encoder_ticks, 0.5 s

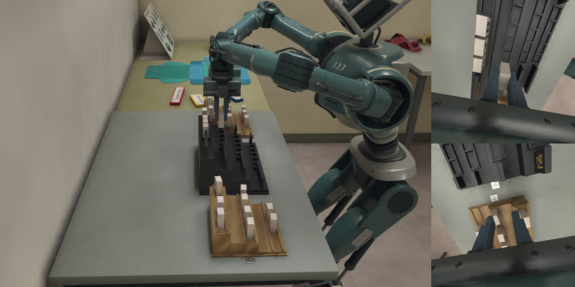R joints 117 40 -113 104 -71 80 -31, 450 -168 164, 1 1 -100, 100 0 1, 30. L joints 114 22 -105 89 112 -85 153, 472 69 199, 0 0 -100, -100 1 0, 15. Torso joints 334. Base. Camera 559 1371 758, -5 -89 -45, -100 5 2
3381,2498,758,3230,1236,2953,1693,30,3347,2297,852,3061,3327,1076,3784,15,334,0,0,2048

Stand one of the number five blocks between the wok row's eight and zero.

3380,2682,695,3322,1154,2942,1611,30,3318,2071,877,2748,3352,1024,3725,0,333,0,0,2048
